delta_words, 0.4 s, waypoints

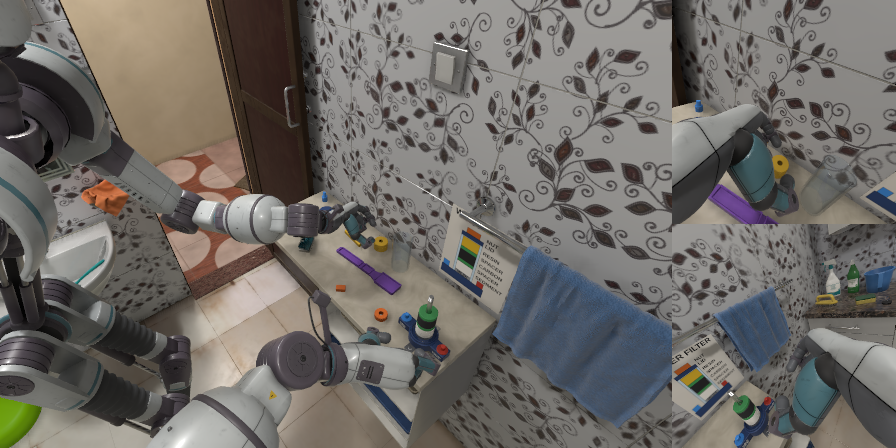R 107 647 385, 40 64 66, 86 -1 -51, 29, tips 24 24 134, 24 92 136, 8 54 93. L 87 762 828, 73 67 -11, -15 0 -99, 33, tips 23 -21 137, 24 -95 139, 9 -55 93. Base. Camera 1616, -2 66 75, 100 3 0

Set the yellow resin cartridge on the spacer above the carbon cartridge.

R down 1 open 1t500500500i500499500m500500500 L left 11 down 24 away 35 ccw 7 close 1t500499499m500500500 B500500500
